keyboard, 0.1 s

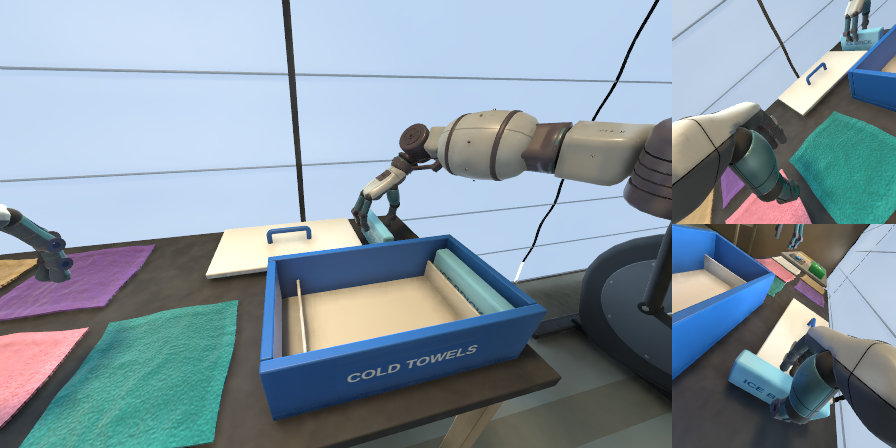R 125 326 603, 2 100 -1, -97 1 -22, 52, tips 21 22 153, 30 94 155, 6 94 154. L -418 216 209, 0 100 0, -8 0 -100, 70, tips 21 -13 154, 30 -103 155, 6 -103 154. Base. Head -11 29. Camera 408, 0 48 88, 100 0 0

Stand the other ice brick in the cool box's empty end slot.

-
